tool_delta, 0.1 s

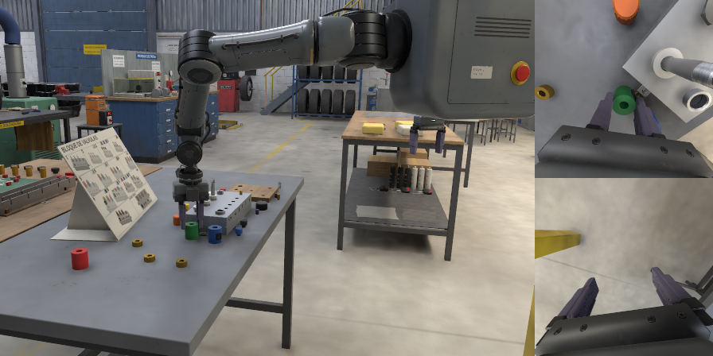R 564 280 1645, 0 100 0, -96 0 -29, 94. L -208 442 1282, 0 100 0, 95 0 30, 38. Base. Camera 485, 0 23 97, 100 -2 0

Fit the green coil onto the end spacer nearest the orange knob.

R500500500 L500500477500500484494 B500500500
